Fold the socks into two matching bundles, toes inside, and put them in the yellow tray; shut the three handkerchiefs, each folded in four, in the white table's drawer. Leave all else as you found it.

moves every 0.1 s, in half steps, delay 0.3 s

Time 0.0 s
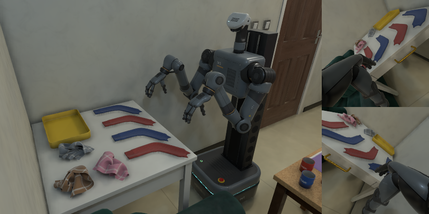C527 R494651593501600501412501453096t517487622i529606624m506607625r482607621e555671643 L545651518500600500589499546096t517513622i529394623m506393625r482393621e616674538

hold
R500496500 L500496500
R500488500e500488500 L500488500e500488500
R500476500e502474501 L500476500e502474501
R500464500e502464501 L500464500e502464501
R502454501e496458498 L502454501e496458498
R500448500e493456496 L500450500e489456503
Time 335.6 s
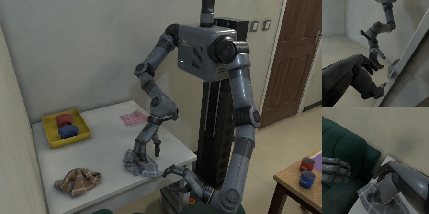C527 R486653443519595475423499437046t517515624i526578625m506578625r485578621e473604562 L510668419412541523527584454052t517488624i527419625m506419625r484419621e587619458

R460480546478502479500
R463484541477502481500
R465484537477502481500
R468486537477504481500
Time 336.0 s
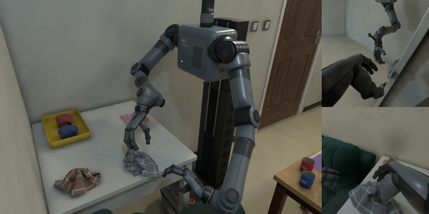C527 R477647455533585459422500437047t517515624i526578625m506579625r485578621e468609582 L510668419412541523527584454052t517488624i527419625m506419625r484419621e587619458

R469488535477504481500
R469492530477504481500e505506553
R470492529477504484500e507506546
R478496524482502487500e511508535
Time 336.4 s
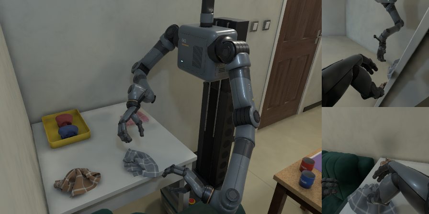C527 R470643462543571444421500439047t517515624i526578625m506579625r485578621e469612596 L510668419412541523527584454052t517488624i527419625m506419625r484419621e587619458

R485498517486502489500e510506522
R493500507e505502510
Re501502503
hold
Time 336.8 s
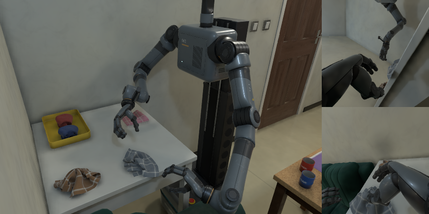C527 R465641467548558434420500441047t517515624i526578625m506579625r485578621e470613603 L510668419412541523527584454052t517488624i527419625m506419625r484419621e588619458

hold
L491500506
L480500513
L467502522
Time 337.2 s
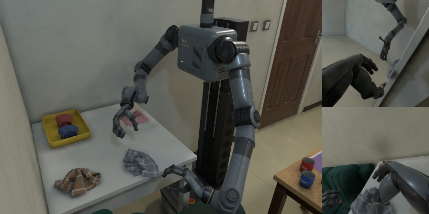C527 R464641468549554432419500441047t517515624i526578625m506579625r485578621e471613605 L510668419412541523527584454052t517488624i527419625m506419625r484419621e588619458

L459502529
L458504533
L460506534
L462514535
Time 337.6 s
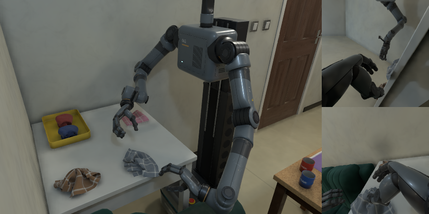C527 R464641468549554432419500441047t517515624i526578625m506579625r485578621e471613605 L505669423412541523528584454052t517488624i527419625m506419625r484419621e587621461

L467520534
L474520526
L484518518
L494510510
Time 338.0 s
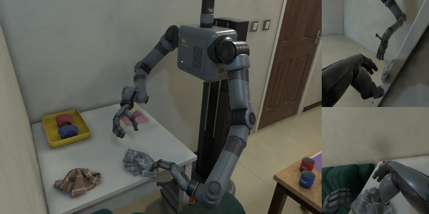C527 R464641468549554432419500441047t517515624i526578625m506579625r485578621e471613605 L497670429412541523527584454052t517488624i527419625m506419625r484419621e585623464

hold
hold
hold
L500502500
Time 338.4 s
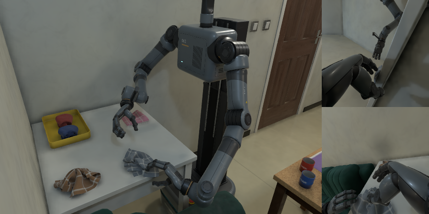C527 R464641468549554432419500441047t517515624i526578625m506579625r485578621e471613605 L493674434412541523527584454052t517488624i527419625m506419625r484419621e582625466

L500510500
L498518499
L498514499
hold
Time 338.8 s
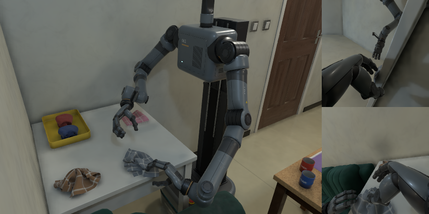C527 R464641468549554432419500441047t517515624i526578625m506579625r485578621e471613605 L493675434412541523527584454052t517488624i527419625m506419625r484419621e582625466

L499502502
hold
L502502501
hold
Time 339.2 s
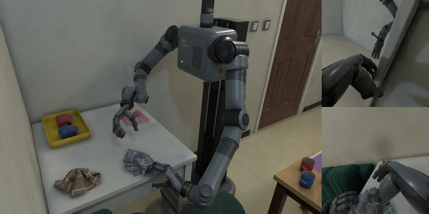C527 R464641468549554432419500441047t517515624i526578625m506579625r485578621e471613605 L493677434412541523527584454052t517488624i527419625m506419625r484419621e580624465

L500502500
L500502500
hold
hold
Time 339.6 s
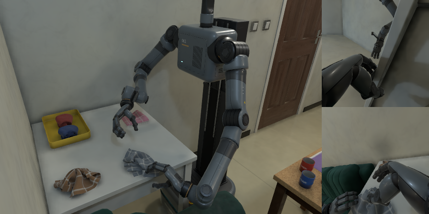C527 R464641468549554432419500441047t517515624i526578625m506579625r485578621e471613605 L493677434412541522527584454052t517488624i527419625m506419625r484419621e579624465

hold
L502500497
L505500491
L506502487
L507502485
L507500485
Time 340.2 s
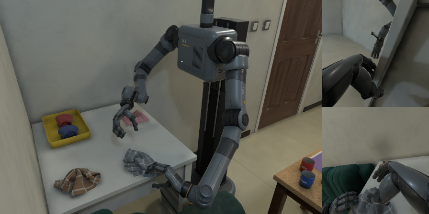C527 R464641468549554432419500441047t517515624i526578625m506579625r485578621e471613605 L493678433412541523527584454052t517488624i527419625m506419625r484419621e579624464

L508502486
L506502490
hold
hold
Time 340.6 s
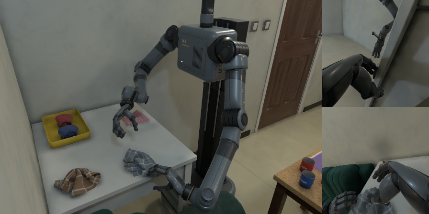C527 R464641468549554432419500441047t517515624i526578625m506579625r485578621e471613605 L494678430412541523527584454052t517488624i527419625m506419625r484419621e577622462

hold
L499496502
L498490503
L497486508500502500500
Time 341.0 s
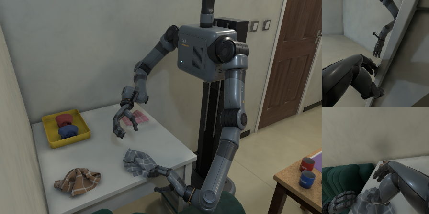C527 R464641468549554432419500441047t517515624i526578625m506579625r485578621e471613605 L495678429412541522527584454052t517488624i527419625m506419625r484419621e576622460

L495484511
L493490515
L493498519
L495506516
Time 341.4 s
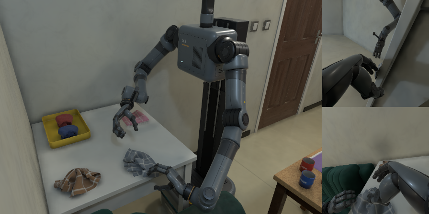C527 R464641468549554432419500441047t517515624i526578625m506579625r485578621e471613605 L495676431412541523527584453052t517488624i527419625m506419625r484419621e579623463

L495510511
L499512506
L499510502
L500506500
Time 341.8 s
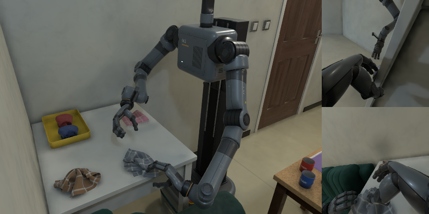C527 R464641468549554432419500441047t517515624i526578625m506579625r485578621e471613605 L493676434412541523527584453052t517488624i527419625m506419625r484419621e580624465

L500502500
hold
hold
hold
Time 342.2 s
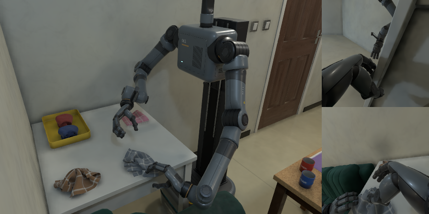C527 R464641468549554432419500441047t517515624i526578625m506579625r485578621e471613605 L493678434412541523527584453052t517488624i527419625m506419625r484419621e579624465

L500504500
L500506500
L500504500
L500504500
Li500502500
Li500503500
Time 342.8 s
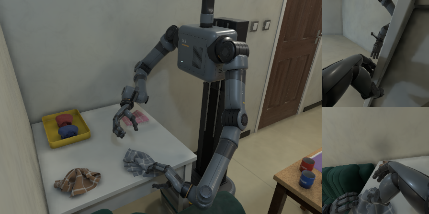C527 R464641468549554432419500441047t517515624i526578625m506579625r485578621e471613605 L493678434412541523527584453053t517488624i527418625m506419625r484419621e578624464

Li500504500
hold
Li500505500
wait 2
Li500505500
Li499506500
hold
Li499506499
hold
Li499506499
L500504500
hold
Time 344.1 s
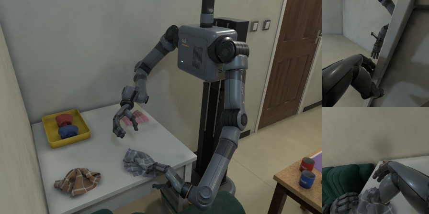C527 R464641468549554432419500441047t517515624i526578625m506579625r485578621e471613605 L493679434412541523527584454053t517488624i527418624m506419625r484419621e577624464

Li499507500
hold
L502504497
L505502491
R498500499 L507502488
L507504488i499508500
L508504486
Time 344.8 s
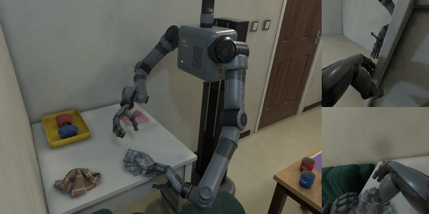C527 R464641468549554432419500441047t517515624i526578625m506579625r485578621e471613605 L493679434412541523527585454053t517488624i527418625m506419625r484419621e577624464

L508502486i499508499
L506502490
hold
hold
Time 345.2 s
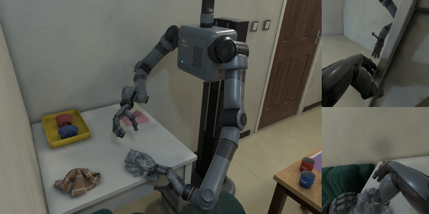C527 R464641468549554432419500441047t517515624i526578625m506579625r485578621e471613605 L495678431412541523527585454052t517488624i527419625m506419625r484419621e576622461

L501504498
hold
hold
Li499506500
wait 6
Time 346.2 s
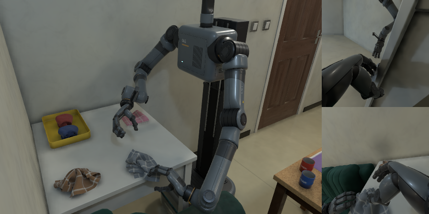C527 R464641468549554432419500441047t517515624i526578625m506579625r485578621e471613605 L495678430412541523527584454052t517488624i527419625m506419625r484419621e575622461

hold
hold
hold
Li499506499
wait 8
Li500505500
hold
hold
hold
L500494500
L499488502
L494492517
L489496533i500499500
L490496527i500496500
hold
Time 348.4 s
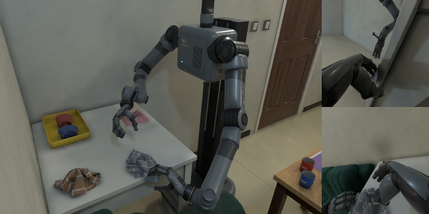C527 R464641468549554432419500441047t517515624i526578625m506579625r485578621e471613605 L495677430412541523527584454050t517488624i526423625m506419625r484419621e577623462

Li500497500
hold
hold
hold
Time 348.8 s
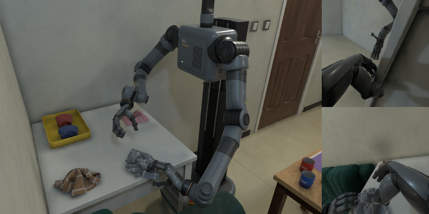C527 R464641468549554432419500441047t517515624i526578625m506579625r485578621e471613605 L493676435412541523527584453052t517488624i527420624m506419625r484419621e581625466

L501496498t500495499i500505500m500506499r500505500
L502494497t500495499
L505494496t500495500r500505500
L505492496t500496500i500505500m500505500r500505500
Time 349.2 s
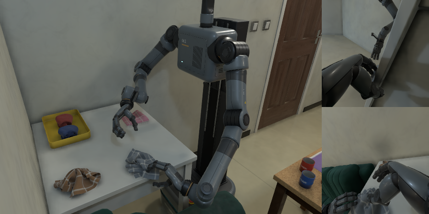C527 R464641468549554432419500441047t517515624i526578625m506579625r485578621e471613605 L493676435412541523527584453052t517488624i527420624m506419625r484419621e581625466

L502492497i500504500m500504500r500505500
L501494498t500496500i500504500m500504500r500505500
L501494498i500504500m500504500r500505500
L501494498t500496500i500504500m500504500r500505500
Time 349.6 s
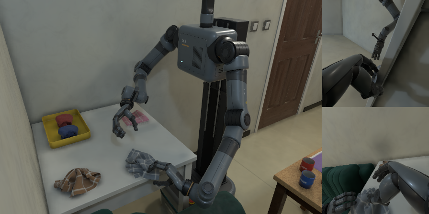C527 R464641468549554432419500441047t517515624i526578625m506579625r485578621e471613605 L494675434412541523527584453041t517482623i526425625m506425624r485424621e582625466

L504494498t500496500i500504500m500504500r500505500
L504494498t500496500i500504500m500504500r500505500
L501494498t500496500i500504500m500504500r500505500
L501494498t500496500i500504500m500504500r500505500
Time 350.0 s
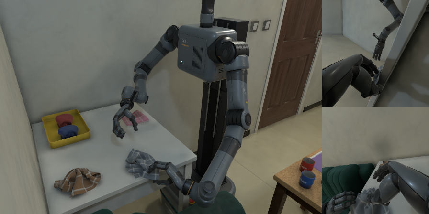C527 R464641468549554432419500441047t517515624i526578625m506579625r485578621e471613605 L494674433412541523527584453031t517478623i526431624m506431624r486432621e583625466

Lt500496500i500504500m500504500r500505500
L501496498t500496500i500504500m500504500r500505500
L501496498t500496500i500504500m500504500r500505500
L501496498t500496500i500505500m500504500r500505500
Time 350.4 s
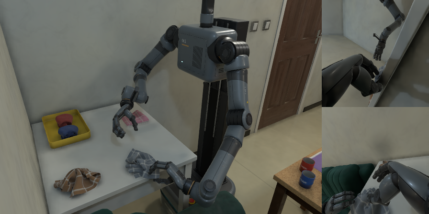C527 R464641468549554432419500441047t517515624i526578625m506579625r485578621e471613605 L495672433412541523527584453023t517474623i525435625m506435624r486437621e584625466

Lt500496500i500505500m500504500r500505500
Lt500496500i500505500m500504500r500505500
Lt500496500i500505500m500505500r500506500
Lt500496500i500505500m500505500r501506500
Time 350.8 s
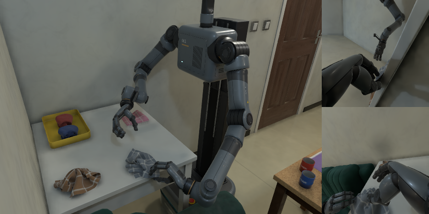C527 R464641468549554432419500441047t517515624i526578625m506579625r485578621e471613605 L495672433412541523527584454012t517469623i525440625m506440624r487443621e584625466

Lt500496500i500505500m500505500r500505500
Lt500495500i499505500m500505500
Lt500495500i500505499m500505500
Lt500495500i500505499m500505500
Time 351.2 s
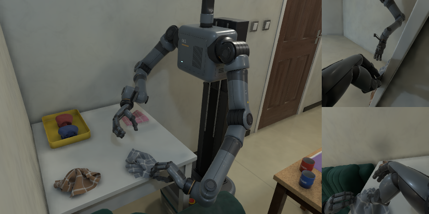C527 R464641468549554432419500441047t517515624i526578625m506579625r485578621e471613605 L495672433412541523527584454002t517465623i524446625m506446624r487450621e584625466

Lt500493500
Lt501490497i499507498m500503498
L502498501498500499500t503475490i499516494m500508496
L502484501495500497500t506462480i498524488m500513493
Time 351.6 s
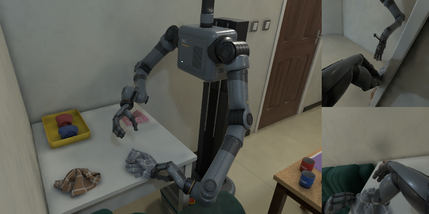C527 R464641468549554432419500441047t517515624i526578625m506579625r485578621e471613605 L495672433412541523527584453000t517463625i524448625m506450625r487452621e584625466

L500466500491500495500t507458477i498525487m500514493
L499444502489498491500t507459478e555496510
L498430503487494487500e570492513
L498428508489488484500e573488515
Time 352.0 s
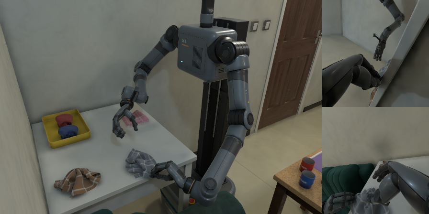C527 R464641468549554432419500441047t517515624i526578625m506579625r485578621e471613605 L495669433413543522529583451000t515461624i524451625m506451625r487452621e588625468

L494428510492482479500
L490430513493478477500
L487432513492478479500
L484434514492478479500
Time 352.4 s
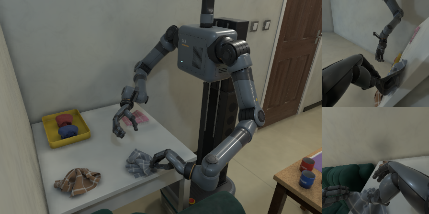C527 R464641468549554432419500441047t517515624i526578625m506579625r485578621e471613605 L495655433417555513541574447000t514460624i524451625m506451625r487452621e604622470

L483434513493478477500
L485434509493478477500t508462479m500513492e544428445
L485432509495478478500e532424440
L485430509502476482500e513450461
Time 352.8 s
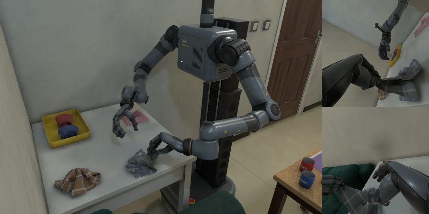C527 R464641468549554432419500441047t517515624i526578625m506579625r485578621e471613605 L492641435428569496562562451000t514459624i524451625m506451626r487452621e616613466

L483428508508474486500e493494489
L482426503510472487500e474528505
L481426500510470487500e458538503
L482426498513470487500
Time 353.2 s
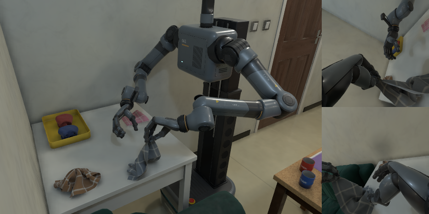C527 R464641468549554432419500441047t517515624i526578625m506579625r485578621e471613605 L489626437442580484578550462000t514459623i524451625m506451626r487452621e619603457

L480428497513470487500
L479426496511470486500
L479424496511472486500
L479424496510474487500
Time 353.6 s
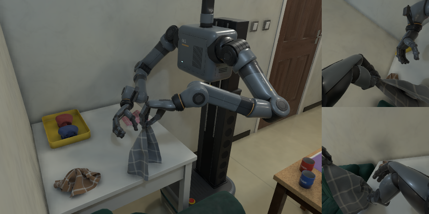C527 R464641468549554432419500441047t517515624i526578625m506579625r485578621e471613605 L485610437454587480589544485000t514459623i524451625m506451626r487452621e608609455

L479428496510474487500
L483440497509478489500
L489456498507486493500
L497478498502492497500
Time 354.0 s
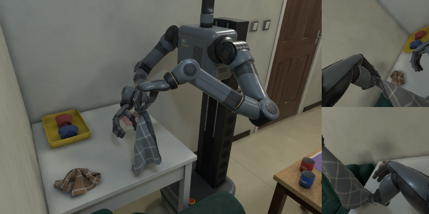C527 R464641468549554432419500441047t517515624i526578625m506579625r485578621e471613605 L481596436466592479593536504000t514459623i524451625m506451626r487452621e596606447

L498492499
L500498500500500500500
hold
hold
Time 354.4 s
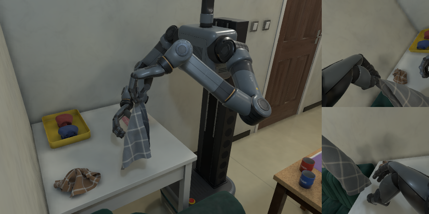C527 R464641468549554432419500441047t517515624i526578625m506579625r485578621e471613605 L479587436474594480594529517000t514459623i524450625m506451626r487452621e586600440

hold
hold
hold
hold
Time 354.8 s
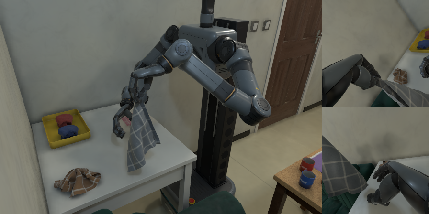C527 R464641468549554432419500441047t517515624i526578625m506579625r485578621e471613605 L478586436474594480594529517000t514459623i524450625m506451626r487452621e586600440

hold
hold
hold
hold
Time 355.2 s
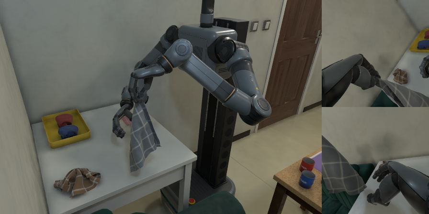C527 R464641468549554432419500441047t517515624i526578625m506579625r485578621e471613605 L478586436474594480594529517000t514459623i524450625m506451626r487452621e586600440

hold
hold
hold
hold
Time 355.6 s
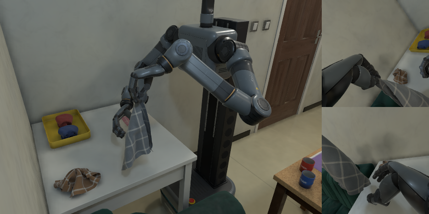C527 R464641468549554432419500441047t517515624i526578625m506579625r485578621e471613605 L478586436474594480594529517000t514459623i524451625m506451626r487452621e586600440

hold
hold
hold
hold
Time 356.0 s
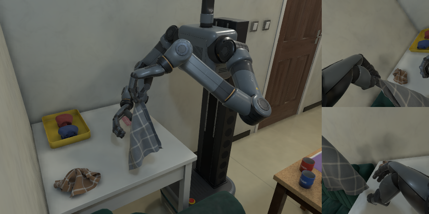C527 R464641468549554432419500441047t517515624i526578625m506579625r485578621e471613605 L478586436474594480594529517000t514459623i524451625m506451626r487452621e586600440

hold
hold
hold
hold
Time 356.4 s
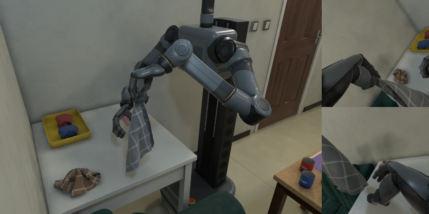C527 R464641468549554432419500441047t517515624i526578625m506579625r485578621e471613605 L478586436474594480594529517000t514459623i524451625m506451626r487452621e586600440

hold
hold
hold
hold
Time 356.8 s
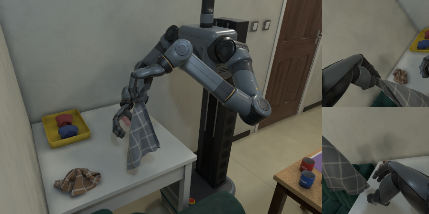C527 R464641468549554432419500441047t517515624i526578625m506579625r485578621e471613605 L478586436474594480594529517000t514459623i524451625m506451626r487452621e586600440

hold
hold
hold
hold
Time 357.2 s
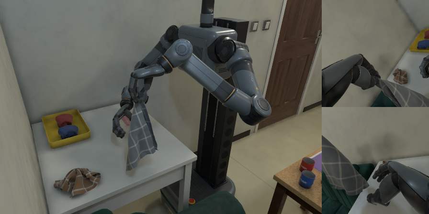C527 R464641468549554432419500441047t517515624i526578625m506579625r485578621e471613605 L478586436474594480594529517000t514459623i524451625m506451626r487452621e586600440

hold
hold
hold
hold
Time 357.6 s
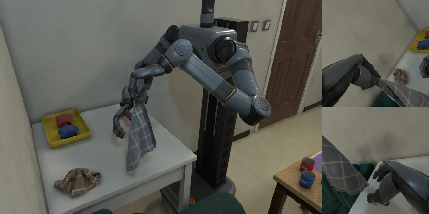C527 R464641468549554432419500441047t517515624i526578625m506579625r485578621e471613605 L478586436474594480594529517000t514459623i524451625m506451626r487452621e586600440

hold
hold
hold
hold
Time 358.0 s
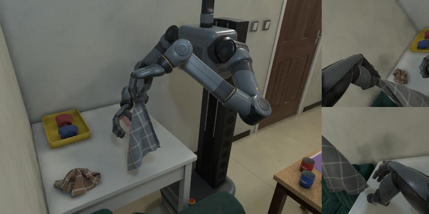C527 R464641468549554432419500441047t517515624i526578625m506579625r485578621e471613605 L478586436474594480594529517000t514459623i524451625m506451626r487452621e586600440

hold
hold
hold
hold
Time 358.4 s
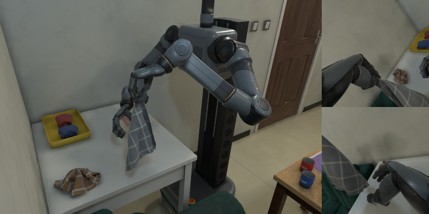C527 R464641468549554432419500441047t517515624i526578625m506579625r485578621e471613605 L478586436474594480594529517000t514459623i524451625m506451626r487452621e586600440

hold
hold
hold
hold
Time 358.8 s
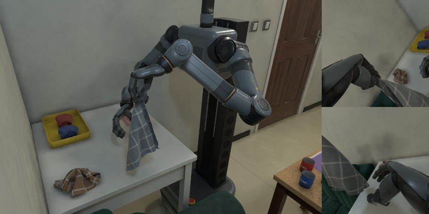C527 R464641468549554432419500441047t517515624i526578625m506579625r485578621e471613605 L478586436474594480594529517000t514459623i524451625m506451626r487452621e586600440

hold
hold
hold
hold
